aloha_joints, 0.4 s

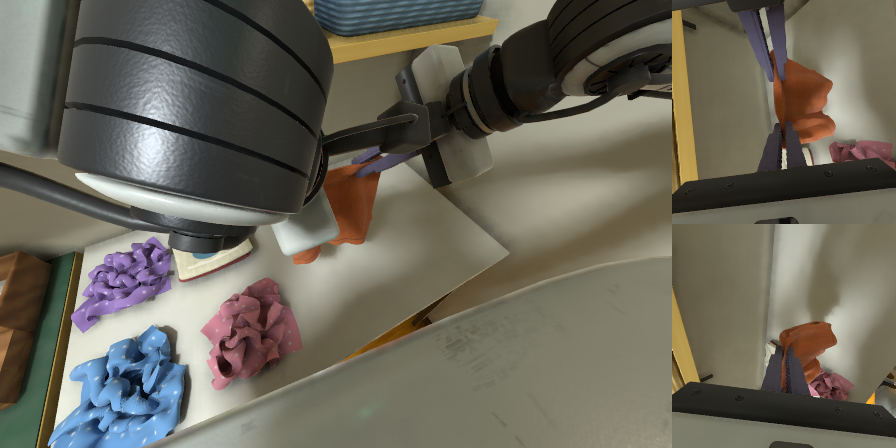R joints 122 72 -95 144 -93 67 153, 403 -167 1084, 58 33 -75, -76 -11 -64, 8. L joints 139 6 -103 123 -95 66 35, 388 -63 1085, 65 -19 -74, -76 -11 -64, 7. Torso joints 348. Base. Head -20 52. Camera 141 -26 1310, 58 -21 -79, -34 -94 0
[2.429, 0.102, -1.791, 2.154, -1.662, 1.160, 0.609, 0.06, 2.126, 1.262, -1.660, 2.508, -1.631, 1.166, 2.679, 0.06, 0.348, 0.000, 0.000, 0.000, -0.347, 0.909]

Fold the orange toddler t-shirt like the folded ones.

[2.428, 0.104, -1.793, 2.154, -1.665, 1.160, 0.608, 0.03, 2.126, 1.263, -1.659, 2.510, -1.632, 1.166, 2.679, 0.05, 0.348, -0.001, 0.000, 0.000, -0.348, 0.908]
